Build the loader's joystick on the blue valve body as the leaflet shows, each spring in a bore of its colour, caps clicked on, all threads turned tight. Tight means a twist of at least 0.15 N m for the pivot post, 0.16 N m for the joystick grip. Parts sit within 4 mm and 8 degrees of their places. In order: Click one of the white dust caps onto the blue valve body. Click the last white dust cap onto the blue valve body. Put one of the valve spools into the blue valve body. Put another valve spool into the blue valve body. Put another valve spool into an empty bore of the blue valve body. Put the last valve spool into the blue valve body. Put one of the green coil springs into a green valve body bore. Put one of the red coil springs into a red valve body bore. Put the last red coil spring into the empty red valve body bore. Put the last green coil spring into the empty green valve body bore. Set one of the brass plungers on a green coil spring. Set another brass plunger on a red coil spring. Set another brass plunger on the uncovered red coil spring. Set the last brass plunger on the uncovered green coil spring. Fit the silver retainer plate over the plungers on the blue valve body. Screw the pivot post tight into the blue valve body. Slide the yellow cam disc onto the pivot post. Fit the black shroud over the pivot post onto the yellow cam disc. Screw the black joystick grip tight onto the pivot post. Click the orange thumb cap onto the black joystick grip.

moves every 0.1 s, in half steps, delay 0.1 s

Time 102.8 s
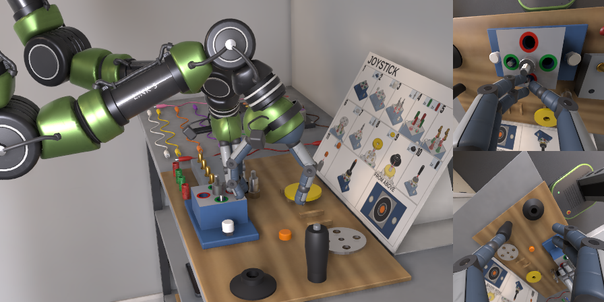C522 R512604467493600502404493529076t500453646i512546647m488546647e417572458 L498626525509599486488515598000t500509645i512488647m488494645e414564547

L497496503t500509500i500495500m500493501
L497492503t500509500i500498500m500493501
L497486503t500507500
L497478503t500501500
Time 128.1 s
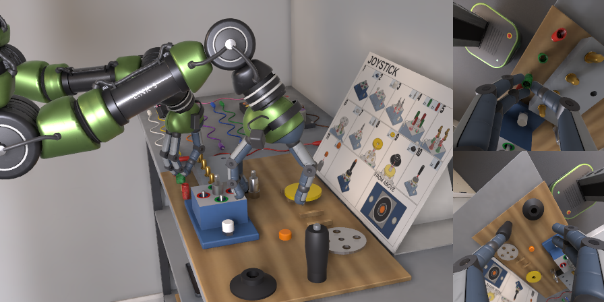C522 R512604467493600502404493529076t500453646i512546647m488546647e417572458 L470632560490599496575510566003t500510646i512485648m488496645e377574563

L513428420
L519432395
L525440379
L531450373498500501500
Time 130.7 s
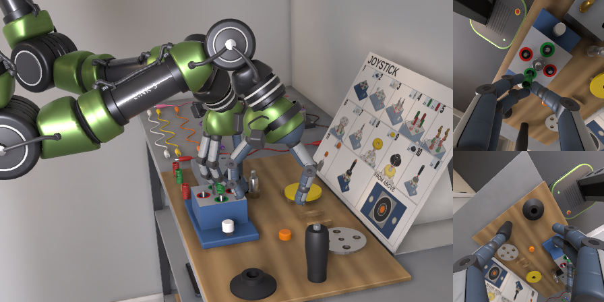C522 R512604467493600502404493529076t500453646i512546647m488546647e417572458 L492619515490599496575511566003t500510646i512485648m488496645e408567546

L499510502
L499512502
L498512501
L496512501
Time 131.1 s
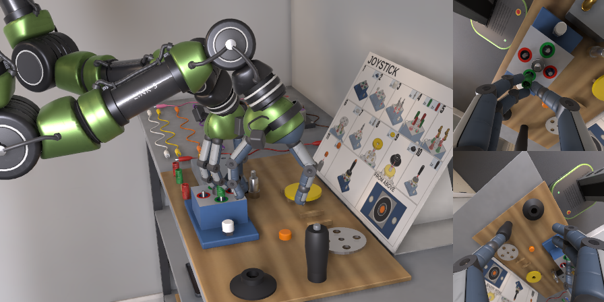C522 R512604467493600502404493529076t500453646i512546647m488546647e417572458 L493621515489599495575512566003t500510646i512485648m488496645e409566546

L496510501
L496512501t500495498i500510496
L499512502
L499512502
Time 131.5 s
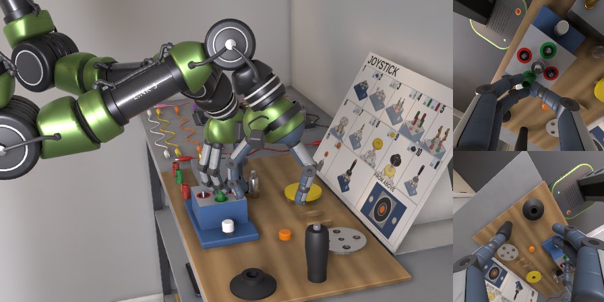C522 R512604467493600502404493529076t500453646i512546647m488546647e417572458 L492623515489599495575512566003t500511646i512486648m488496645e408566546

L498512501
L498510501
L498510501
hold
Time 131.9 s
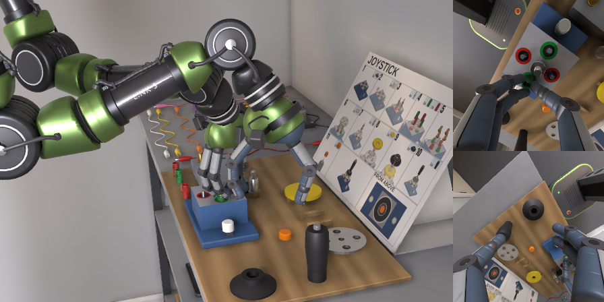C522 R512604467493600502404493529076t500453646i512546647m488546647e417572458 L492625515489599495575512566003t500511646i512486647m488496645e408566546

hold
hold
hold
Lt500497499i500505498
Lt500501500i500501500
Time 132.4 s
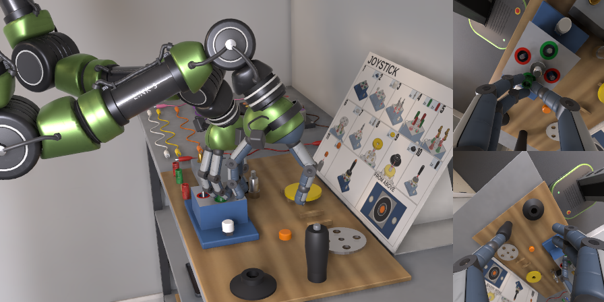C522 R512604467493600502404493529076t500453646i512546647m488546647e417572458 L493626515489599495575512566003t500511646i512486647m488496645e408566546

Lt500502500i500499500m500498500
Lt500503500i500497500m500497500
Lt500503499i500496499m500495500
Lt500507500i500493500m500489501
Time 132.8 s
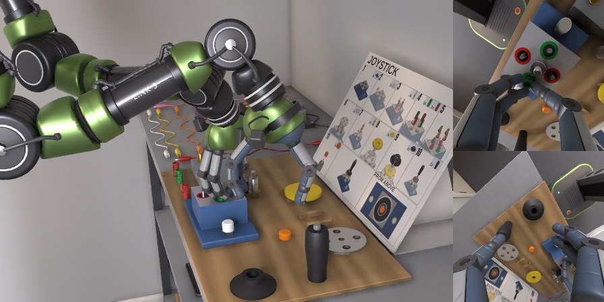C522 R512604467493600502404493529076t500453646i512546647m488546647e417572458 L493626515489599495575512566008t500514646i512483648m488494645e408566546

L498496501t500508500i500495500m500487502
L498490501i500498499
L496482501m500494501
L496470501
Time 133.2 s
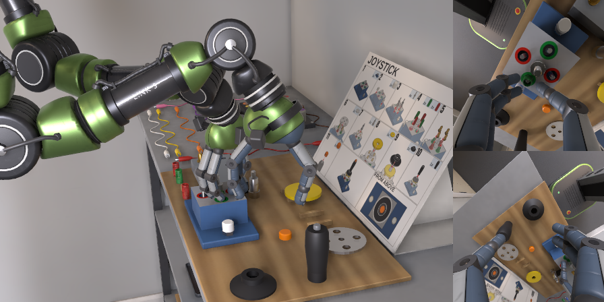C522 R512604467493600502404493529076t500453646i512546647m488546647e417572458 L493625515489599495575512566024t500521646i512479647m488482646e408566546

L495454505500496500500m500498500
L493438512500492500500
L481430534500484500500i500501500
L465434560500476500500
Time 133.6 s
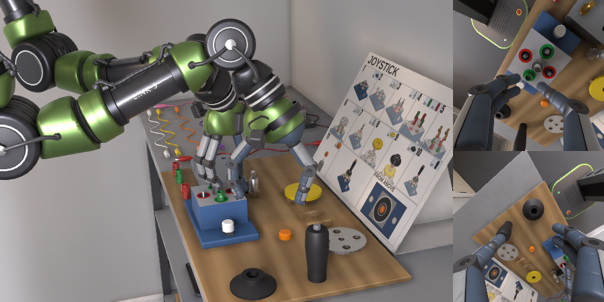C522 R512604467493600502404493529076t500453646i512546647m488546647e417572458 L492618516489599495573512568026t500522646i512479646m488480646e408567546

L449464587500468500500
L440500604500464500500
L435536609500462500500
L436558607502464499500
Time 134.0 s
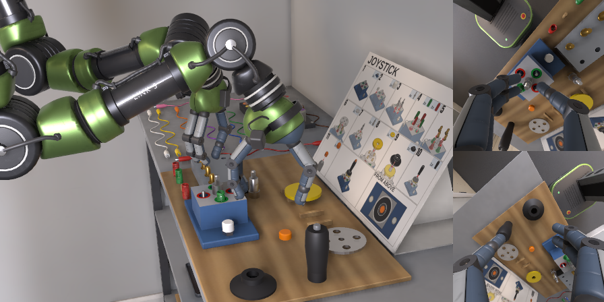C522 R512604467493600502404493529076t500453646i512546647m488546647e417572458 L484613530491599493560512579025t500522646i512480646m488480646e402570552

L440574600502466499500
L447582592502468499500
L456582572502472499500
L467576553502476499500
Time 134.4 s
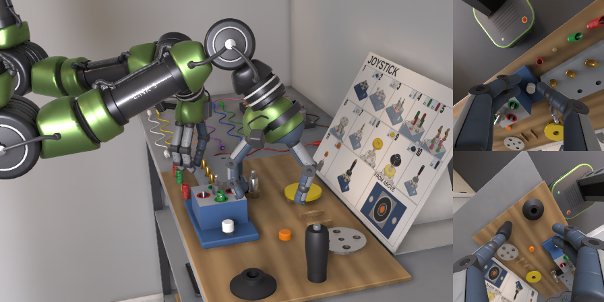C522 R512604467493600502404493529076t500453646i512546647m488546647e417572458 L475625547492599491543511590025t500522646i512480646m488480646e390573559

L481566530
L490556515
L495540505
L498526501
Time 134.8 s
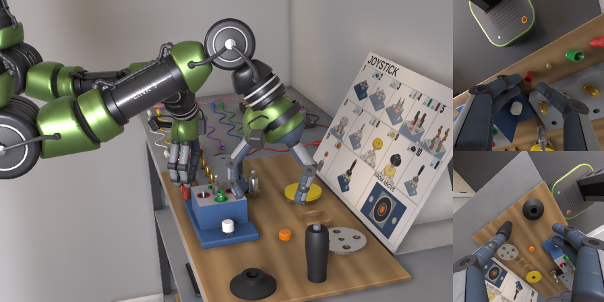C522 R512604467493600502404493529076t500453646i512546647m488546647e417572458 L472636552493599491535511593025t500522646i512480646m488480646e386573560

L498514499500500500500
L498508499
hold
hold
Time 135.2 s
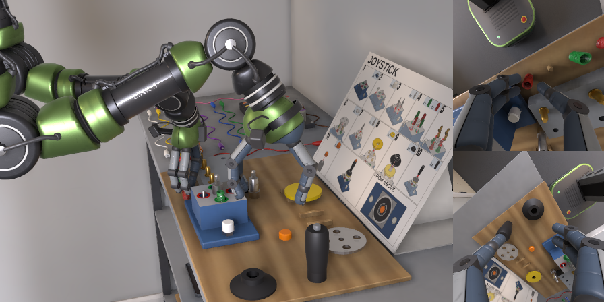C522 R512604467493600502404493529076t500453646i512546647m488546647e417572458 L472639552493599491535511593025t500522646i512480646m488480646e386573560

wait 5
L500498500t500495500i500504500m500505500
L500498500500498500500
Lt500495500i500504500m500505500
Lt500495500i500504500m500505500
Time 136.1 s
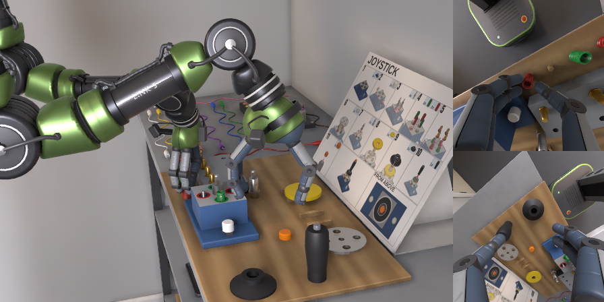C522 R512604467493600502404493529076t500453646i512546647m488546647e417572458 L472639552493599491535511593018t500518646i512483646m488484647e386573560

Lt500495500i500504500m500505500
Lt500495500i500504500m500505500
Lt500499500i500499500m500505500
Lm500505500
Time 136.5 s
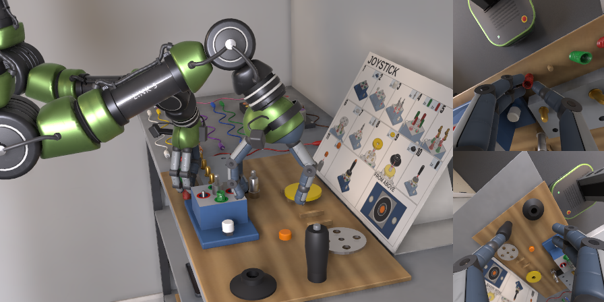C522 R512604467493600502404493529076t500453646i512546647m488546647e417572458 L472639552493599491534511593009t500513646i512485647m488489647e386573560

Lm500505500
Lt500498499i500501500m500501500
Lt500494498i500504499m500502499
Lt500492497i500506498m500503498
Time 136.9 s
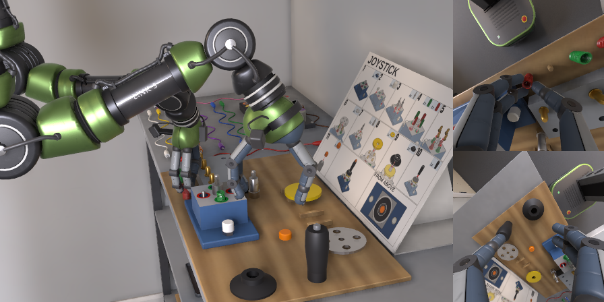C522 R512604467493600502404493529076t500453646i512546647m488546647e417572458 L472639552493599491534511593007t500513646i512484647m488493647e386573560

Li500506498
L500498500i500507498
L500490500
L498480501t500496499
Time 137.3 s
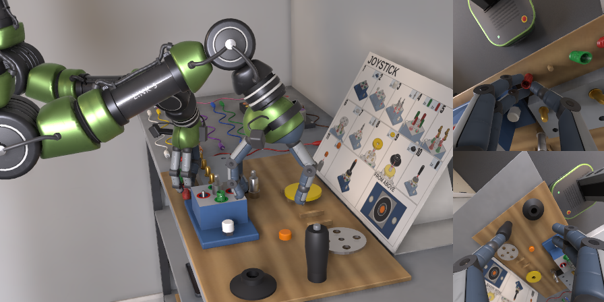C522 R512604467493600502404493529076t500453646i512546647m488546647e417572458 L472639552493599491534511593003t500510645i512484647m488496645e386573560

L498466501
L498456499
L506442492500496500500
L516432481500490500500
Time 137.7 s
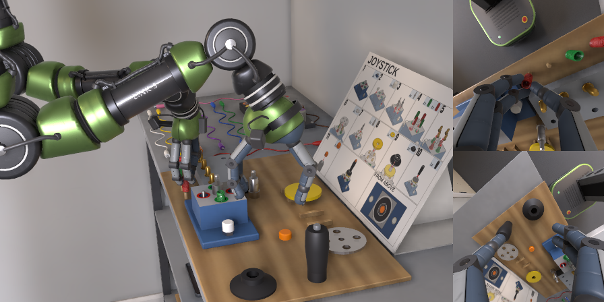C522 R512604467493600502404493529076t500453646i512546647m488546647e417572458 L472633551493599491534511593003t500510645i512484647m488496645e386573560

L535426463500484500500
L551424446500478500500
L566430430500474500500
L574440421500472500500
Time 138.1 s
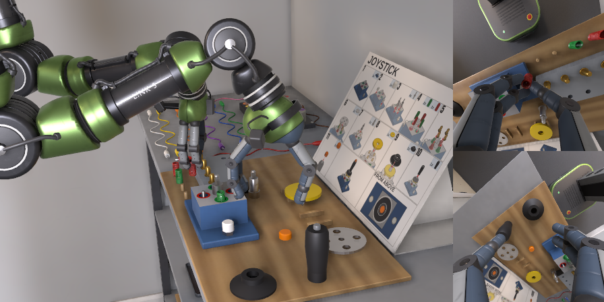C522 R512604467493600502404493529076t500453646i512546647m488546647e417572458 L479621545494599491525511596003t500510645i512484647m488496645e393572558

L578456416500470500500
L577472418500470500500
L565494428500472500500
L551510444500478500500
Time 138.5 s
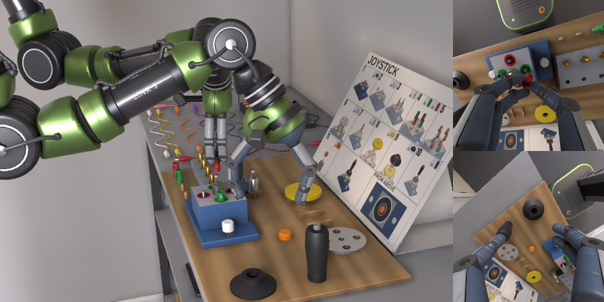C522 R512604467493600502404493529076t500453646i512546647m488546647e417572458 L492615532496599490508510599003t500510645i512484647m488496645e410567550

L532520464498484501500
L516520483
L505516495
L500510500499498498500
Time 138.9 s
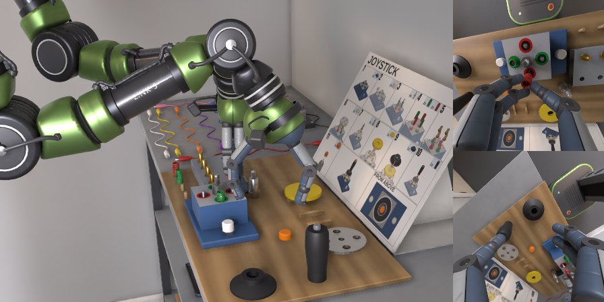C522 R512604467493600502404493529076t500453646i512546647m488546647e417572458 L498618525496599489500511599003t500510645i512484647m488496645e419562546

Li500508497m500501500
hold
hold
hold
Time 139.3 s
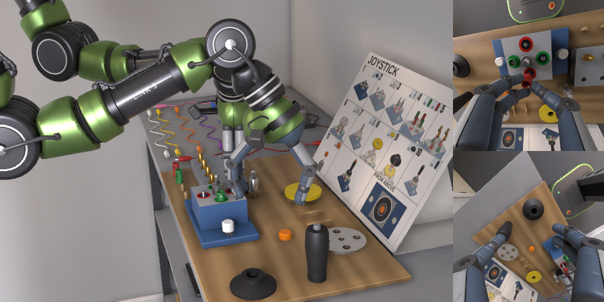C522 R512604467493600502404493529076t500453646i512546647m488546647e417572458 L498619525497599489499511599003t500511645i512485647m488497645e419562545

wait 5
L496500501
L494504502501500496500
L495508504
L495512504501500496500
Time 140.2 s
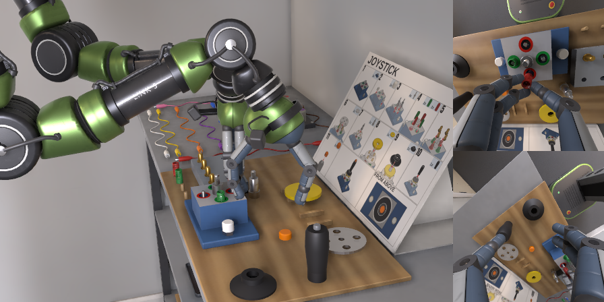C522 R512604467493600502404493529076t500453646i512546647m488546647e417572458 L498619525498599490499510599003t500511645i512485647m488497645e419562546

L497512503
L498512501
L498512501
L498512501
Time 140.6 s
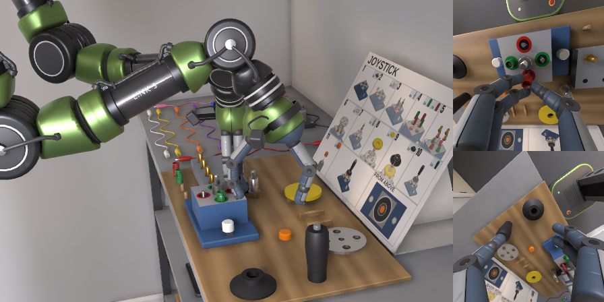C522 R512604467493600502404493529076t500453646i512546647m488546647e417572458 L497622526499599490499510599003t500511645i512485647m488497645e418562546

L498512501
L498512501
L498512501
L498512501
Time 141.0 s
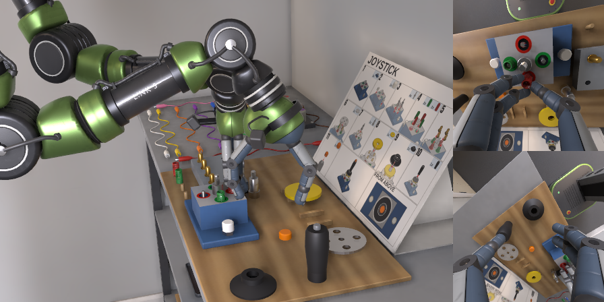C522 R512604467493600502404493529076t500453646i512546647m488546647e417572458 L498624526499599490499510599003t500511645i512485647m488497645e418562546

L498510501
L498508501
L496506501
hold
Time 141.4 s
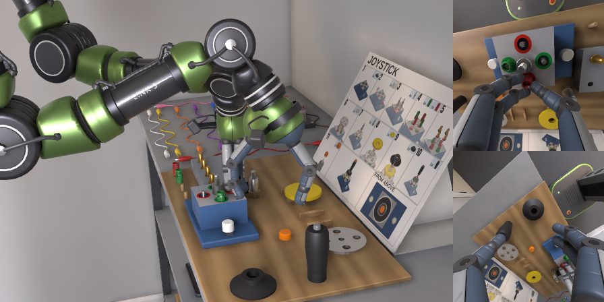C522 R512604467493600502404493529076t500453646i512546647m488546647e417572458 L498626525499599490499510599003t500511645i512485647m488497645e418562546

hold
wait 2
Lt500498499i500504499
Lt500501500i500501500
Lt500502500i500498500m500498500
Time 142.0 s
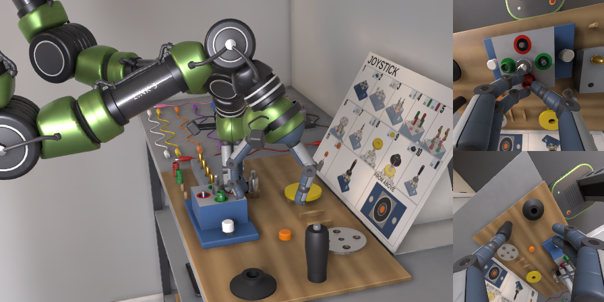C522 R512604467493600502404493529076t500453646i512546647m488546647e417572458 L497626525499599490499510599003t500511645i512485647m488497645e418562546

Lt500502500i500497500m500497500
Lt500503500i500496500m500495500
Lt500508500i500493500m500487501
L499494502t500508500i500495500m500487501
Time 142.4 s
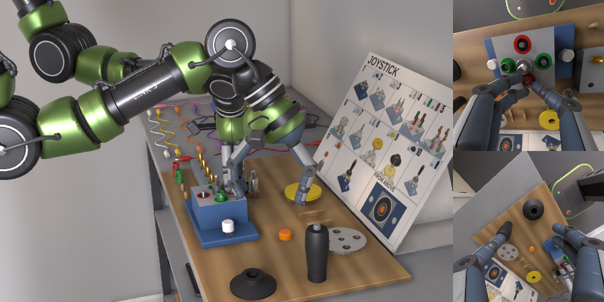C522 R512604467493600502404493529076t500453646i512546647m488546647e417572458 L497626525499599490499510599009t500514645i512482647m488494645e418562546

L499490502i500499500m500489501
L498480501i500502500m500494501
L499472504
L507466517500502500500
